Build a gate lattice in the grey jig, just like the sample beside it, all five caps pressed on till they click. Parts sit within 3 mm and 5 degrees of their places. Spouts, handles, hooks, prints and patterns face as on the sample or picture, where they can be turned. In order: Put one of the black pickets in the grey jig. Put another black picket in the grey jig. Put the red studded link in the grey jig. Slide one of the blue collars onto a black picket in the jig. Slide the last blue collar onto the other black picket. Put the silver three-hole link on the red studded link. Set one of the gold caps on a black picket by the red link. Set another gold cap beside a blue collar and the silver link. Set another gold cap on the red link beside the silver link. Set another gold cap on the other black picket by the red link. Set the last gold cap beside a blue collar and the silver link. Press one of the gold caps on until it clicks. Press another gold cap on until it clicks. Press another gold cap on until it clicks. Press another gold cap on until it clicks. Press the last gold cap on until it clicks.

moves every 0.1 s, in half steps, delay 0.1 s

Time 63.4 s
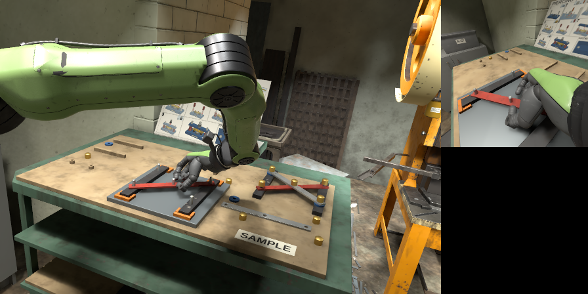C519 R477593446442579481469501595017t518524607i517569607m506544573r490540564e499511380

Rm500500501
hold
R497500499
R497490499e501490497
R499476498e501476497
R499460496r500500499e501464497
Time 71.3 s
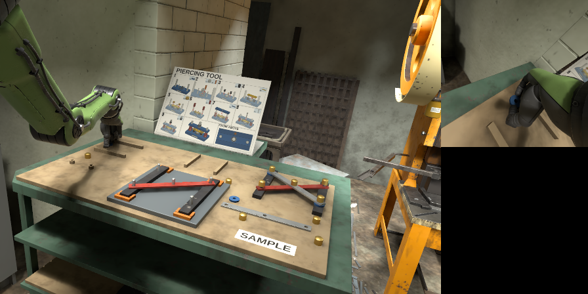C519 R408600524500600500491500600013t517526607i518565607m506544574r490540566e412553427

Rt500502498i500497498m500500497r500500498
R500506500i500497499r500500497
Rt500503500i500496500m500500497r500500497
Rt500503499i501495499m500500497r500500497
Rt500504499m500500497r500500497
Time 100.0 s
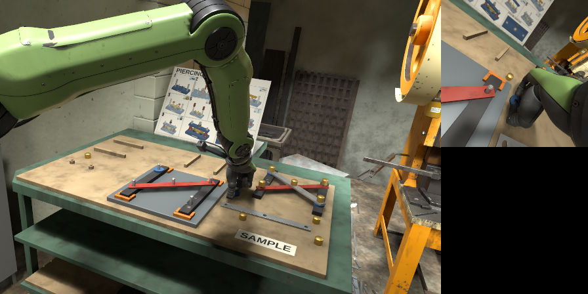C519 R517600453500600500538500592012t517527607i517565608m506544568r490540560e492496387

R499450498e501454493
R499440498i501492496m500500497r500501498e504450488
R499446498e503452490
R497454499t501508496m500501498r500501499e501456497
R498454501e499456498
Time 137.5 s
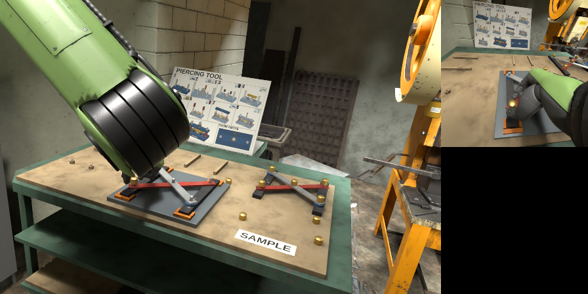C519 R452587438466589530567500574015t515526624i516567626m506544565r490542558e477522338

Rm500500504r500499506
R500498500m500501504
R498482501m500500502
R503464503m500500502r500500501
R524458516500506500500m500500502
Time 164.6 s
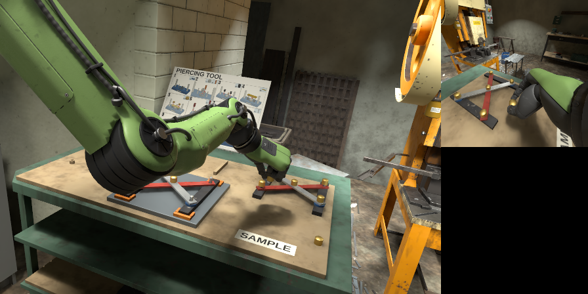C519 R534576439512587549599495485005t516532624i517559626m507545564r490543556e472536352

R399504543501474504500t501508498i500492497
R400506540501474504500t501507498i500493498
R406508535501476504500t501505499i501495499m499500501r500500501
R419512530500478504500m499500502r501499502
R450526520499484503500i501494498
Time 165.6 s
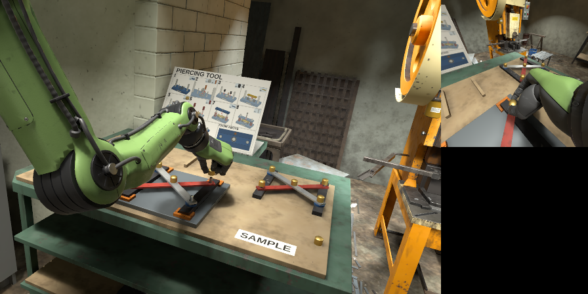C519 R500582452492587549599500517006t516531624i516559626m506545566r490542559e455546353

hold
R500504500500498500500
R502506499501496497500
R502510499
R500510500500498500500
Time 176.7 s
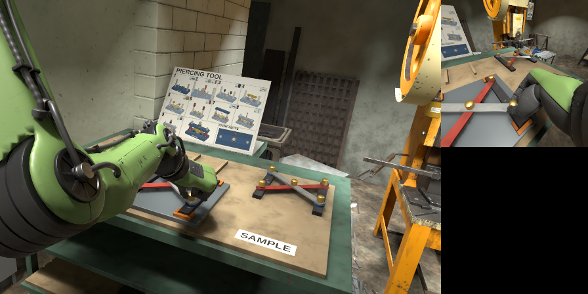C519 R490587424488586550597499526006t516531624i516559626m507545562r490543555e459535320

Rt500498500i500503500
Rt500497500i500504500
Rt500495500i499507500m500500502r500499503
Rt499497500m500497504r500499505
Rt499500500m500499505r500499505
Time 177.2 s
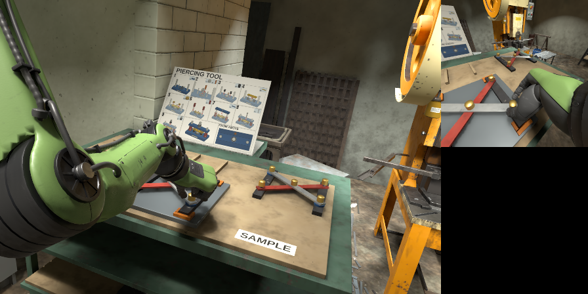C519 R490587424488586550597499526014t516526624i515566626m507545564r490543557e459535320

Rm500499508r500499505
Rt500501500r500499505
R498492501m499500505r500499504
R498476501499502498500r500499503
R498470501491502495500m500500502
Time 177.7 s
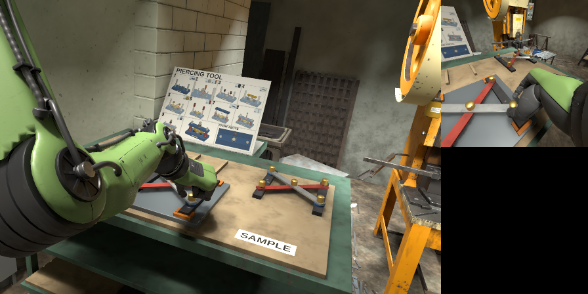C519 R489585424488586550597498526014t515526624i515568626m506543573r490541565e460535320

R497474503478500489500
R496484506469496487500i500499499
R496492506467490487500
R499498507465486488500
R500500506464482491500
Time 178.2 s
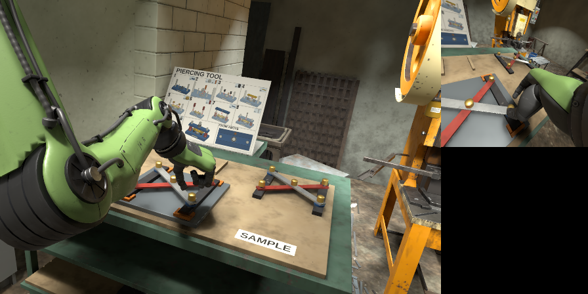C519 R489581424496596528595495531014t515526624i515567625m507543574r490540566e459539327

R499500507467480492500
R497498510467478494500
R499498507474482495500
hold
R500500500497498499500
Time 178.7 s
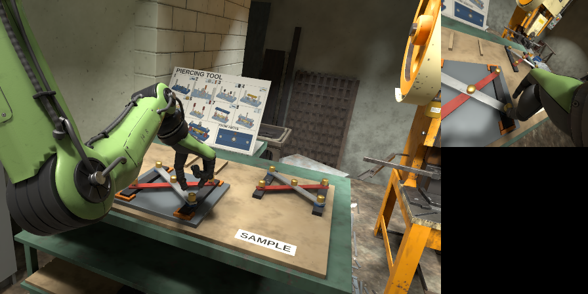C519 R489581425500600500588500547014t515526624i515567625m507543574r490540566e456544339

hold
R500500500500500500500
Rt500504500i500496500
R498502501
R498504501500498500500t500504500
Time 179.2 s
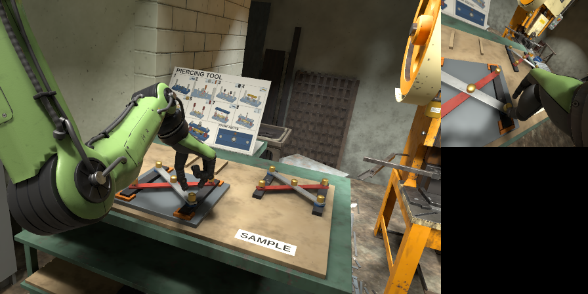C519 R489581425500600500588500548011t515528624i515565625m507543574r490540566e456544340

R498506501t500503500i500496500
Rt500503500
R500504500t500503500i501496500
Rt500504500i501496500
R500504500500498500500i501496500
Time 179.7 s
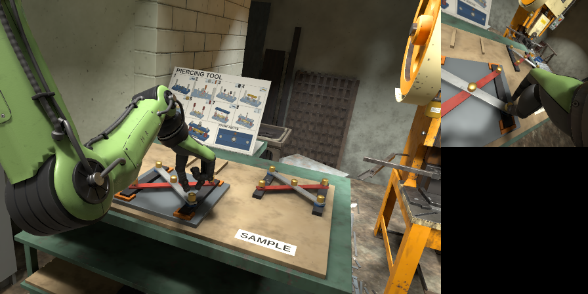C519 R489582425500600500587500549003t515533624i516560625m507543574r490540566e455545340

Rt500504500i500496500
R500504500t500504500i500496500
R500508500t500504500i500496500
R502514499500498500500t500504500i501496500
R504518499t500504500i501496500
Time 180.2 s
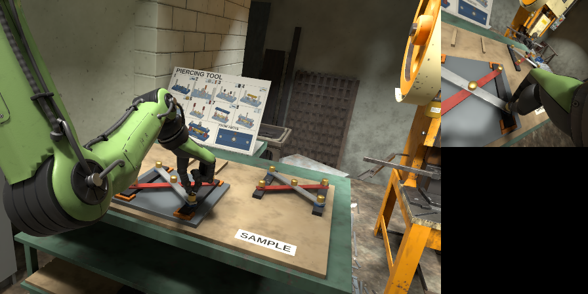C519 R489584425500600500587500550000t515539624i516554625m507543574r490540566e455545339

R506524498500498500500t501506498i501494498
R510528498498498501500t501507497i501494497m500500498r500500499
Rr500500498
R509518496m500500498
R505504496498502501500m500500498r500500498
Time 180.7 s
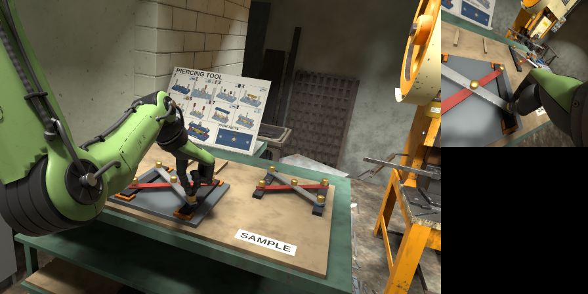C519 R489584425501600500586499551000t514539624i517553625m507543572r490540565e455545340

R503490497498504501500
R501476497500506500500
R504472509
R510484530t501506498i501493498
R519496553500496500500t501508498i501492497m500500499r500500499
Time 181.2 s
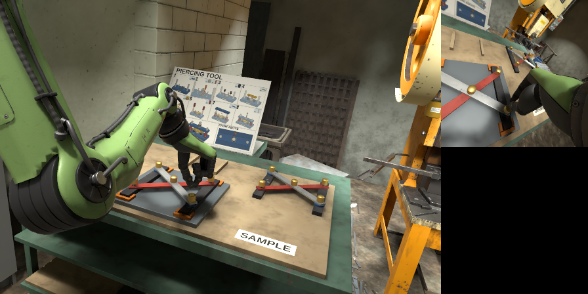C519 R490580427500600500588500548000t515541623i517552625m507543571r490540563e456545341

R528502571500492500500t501509497i501491496
R531502578500490500500t501510497i501490496
R531500578500490500500t502511496i502489496m500500499r500501499
R527500569500490500500t501508497i501492497m500500497r500501497
R523500558502492499500t501501499i501499499m500500497
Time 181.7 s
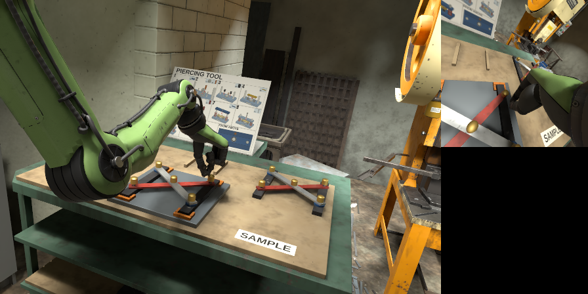C519 R497580446500600499584500555000t515541624i517551625m507543569r490541562e455546360

R515500537m500501498
R506500515500498500500
R501498502i500498500r500500501
Rm500500501
R500500500t500500501i500499501m500499508r500499507
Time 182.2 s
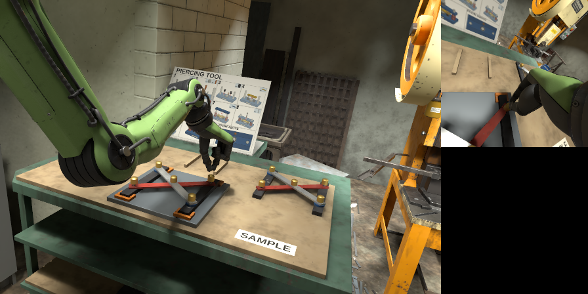C519 R499580453500600499582500558000t515540623i517553625m507544567r490541560e456545369

R500506500t500501501i500499500r500499506
R500512500500498500500
R500518500t501506498i501493497m500501501
R500520500500498500500t503520491i504478490m500500498r500500498
R500514500t503523490i504476489m500500497r500500497
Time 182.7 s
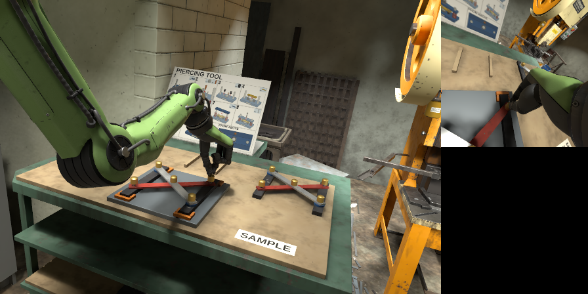C519 R500583453500600500581500558000t515541624i517551625m507544574r490540566e455545369

R500500500t503515494i503484493m500500497
Rt502509497i502490496m500500497r500500497
Rt502505498i501494498m500500497
Rr500501499
Rm499500500
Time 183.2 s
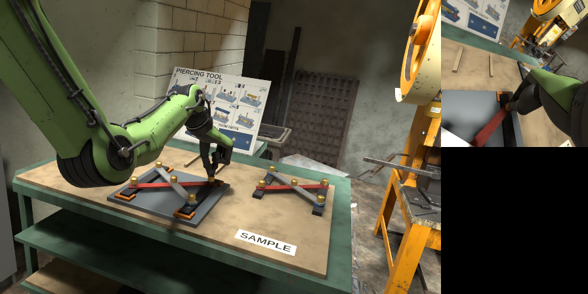C519 R500583453500600500581500559000t514540624i517550625m507543569r490541561e455545369

Rt502507498i501492497m500500501r500500501
R500500500t502509498i502491497
Rt502510497i502490496
R500504500502500499500t502511496i502489496
R500512500t502513495i501488495m500500499r500500499
R502522499t502511497i501490496
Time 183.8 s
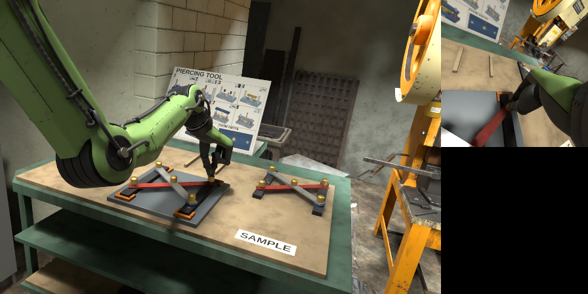C519 R500583453500600501581499559000t514540624i517550625m507543570r490541562e455545369

R504530499498498501500t502507498i501493497
R504532499m500500501r500500501
R506532498i501493498
R506524498
R503510497499502503500
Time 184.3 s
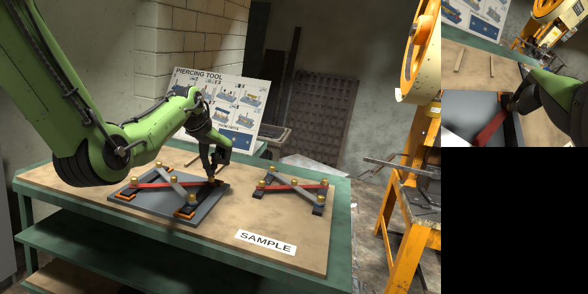C519 R499584454501600501580499560000t512540624i517550625m507543570r490541562e455545369

R503494497499504503500
R501480497500504500500
R483476494500498500500t503508498
R456486487500490500500t503509497i502491497
R431498482500482500500t503510497i502490496
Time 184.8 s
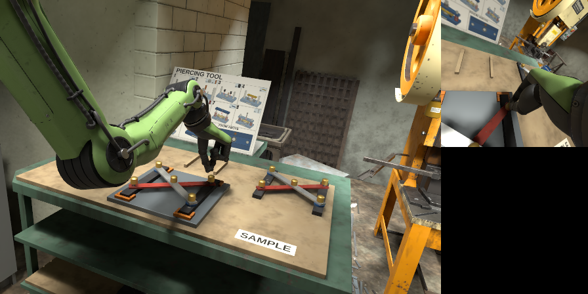C519 R497581453500600500580500559000t513540624i517550625m507543570r490541562e455546369

R414502478500476500500t503511496i502489495
R414502478500474500500t502513496i501488495m500500499r500500499
R425502480500478500500t503514495i502487495
R450502488501486502500t503510497i502491497m500500497r500500497
R477502496t502503499i500497499m500500497
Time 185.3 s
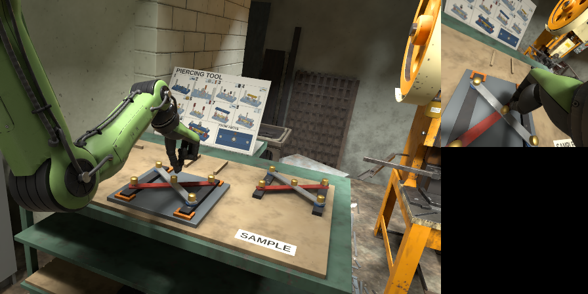C519 R477581446500600500567499574000t514541624i519549625m507543569r490541561e444551359

Rt501502499i498500499m500500499r500501499
Rm500500502r500500501
Rm500500503r500500502
Rm500500503r500499503
hold
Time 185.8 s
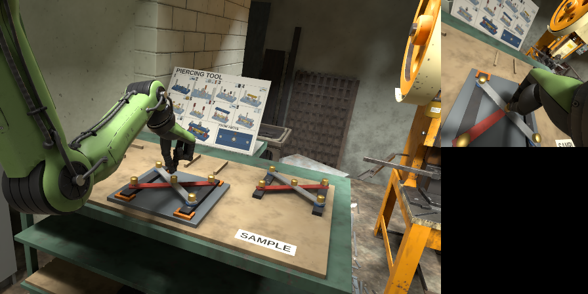C519 R475581446500600500566500575000t513538624i518549625m507543569r490541561e442551358

Ri500501500
Rt501504499
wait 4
Rm500500501
Rt501503499
Ri500502500
hold
Ri500501500
Rt501504498m500500499
hold
hold
R500508500t501505499i500501500m500500499r500501499
R499514498m500500498r500501498
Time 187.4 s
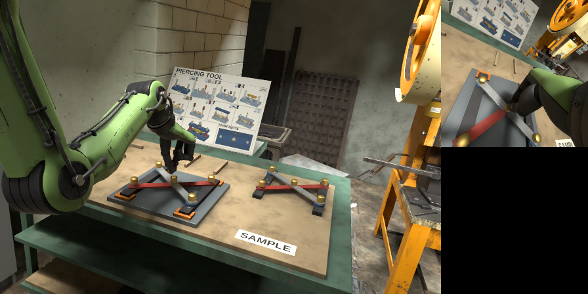C519 R475581446500600500566500575000t513538624i518548625m507543571r490540563e442551358

R499518498500498500500
R502520499
R503522501500498500500i500499499
R503528501t502508497i501496498
R504528499t502509497m500500501r500500501
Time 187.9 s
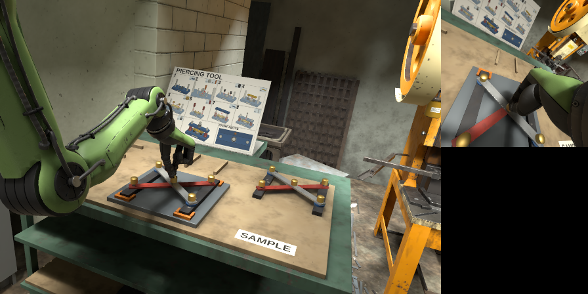C519 R475584447500600502565499576000t513538624i518548625m507543569r490541561e442551357

R504524499496500501500i501496498
R503512497t503511498i500496498
R500498496496502501500m500500501
R499484496498504501500r500499501
R494474496500502500500t502508498i499499500
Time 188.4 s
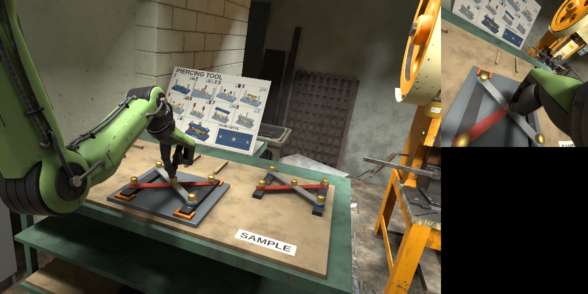C519 R475584446500600500565500576000t513538624i519547624m507543570r490541562e442552357

R473478491502492499500i499500500m500500501r500500501
R447492485500484500500i499499499r500500501
R425500478500476500500t503508498i500497499m500500501
R413502476500472500500t503508498
R418502477500472500500t503509498i501496499
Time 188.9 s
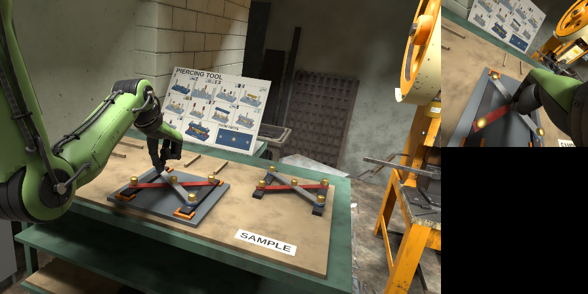C519 R465580443500600500557500582000t513539624i517548625m507543571r490540563e435553353

R433502484500478500500t503510498i501494498m500500498r500501498
R460502492500488500500t502505499i500498499m500500497
Rt502503499i500499500m500500498
Rt502501499i500501500m500500501r500499501
Ri500503501m500500503r500499502
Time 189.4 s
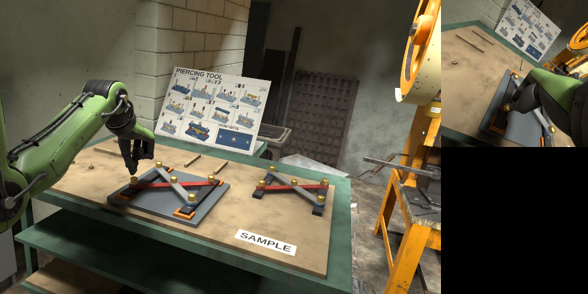C519 R451580439500600501543499590000t512539625i517549625m507543569r490541562e424554349

Rt502503499i500501500m500500503r500499503
Rt502506499i500499500
Rt502506499i501496499m500500499r500500499
R499506498500500500500m500500498
R497516499m500500497r500500497
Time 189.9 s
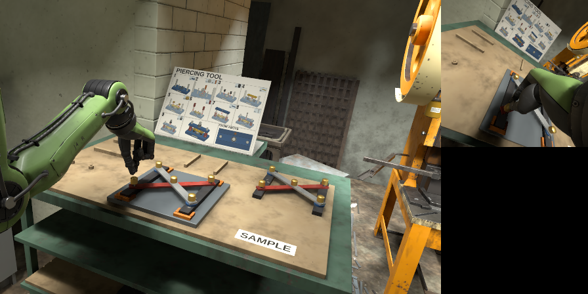C519 R451581439500600501543499590000t513541624i517552626m507543572r490540564e424555349

R497520499t502505498r500501498
R498520501
R501522502500498500500m500500499
R501528504t502508497i501491496
R503530503t503509498m500500501r500500501
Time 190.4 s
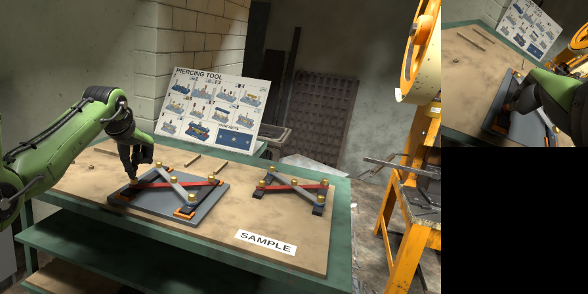C519 R451584439500600501543499590000t513540624i518551626m507543569r490541561e423554348

R503528501496500501500
R504516499i501491497
R503502497m500500501
R503488497498502501500t504510497i501490496
R502476499t503507498i500495498
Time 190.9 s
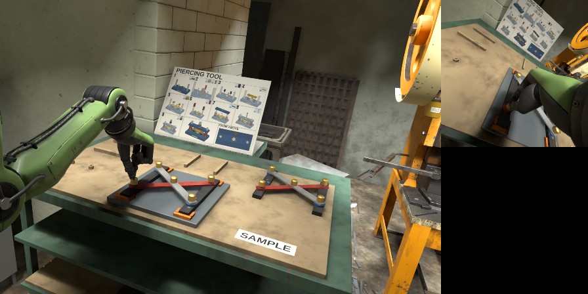C519 R451584439500600500542500591000t513541624i518550625m507543570r490541562e423555348

R505476517t503509498i500494498m500500501r500499501
R514490540t503512497i501491497
R523500562t503513496i501488496m500500499r499500500
R530502574t503508497i501492497
R531502578t504507498i501494498m499500500
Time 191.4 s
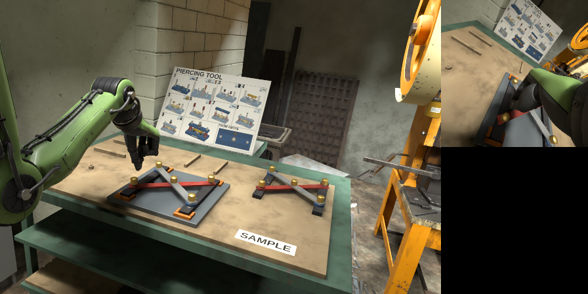C519 R454580447500600500543500590000t512542625i517550625m507543571r490540563e426555357

R530502576t504512496i502489496
R524500566t504508498i501493498m500500497r501500497
R519500553t503503499i500498499m501500497
R512500530t503501499i500501500m501500500r501500500
Rt502501499i500502500m500500503r500500503
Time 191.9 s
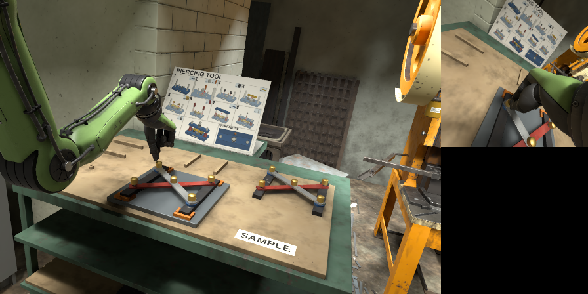C519 R461581466499600500543501590000t512541625i517550625m506543568r490541560e431552376

Rm500500504r500500504
Rt502503499i500501500m500500504r500500503
R500500500t502504499r500500502
hold
hold
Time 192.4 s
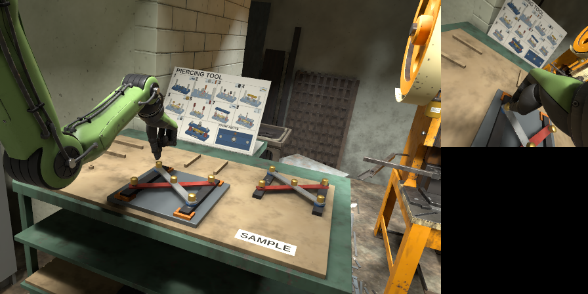C519 R461581467500600500543500590000t512539624i517549625m507543573r490541564e431551377

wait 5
Rt502503499
Ri500502500
hold
Rt502504499m500500499
hold
Rr500500499
Ri500502500
hold
hold
Ri500502500
hold
hold
Ri500502500
hold
Rt502503499
hold
hold
Ri500502500m500500499
R500502500t501504499
R501510502r500500499
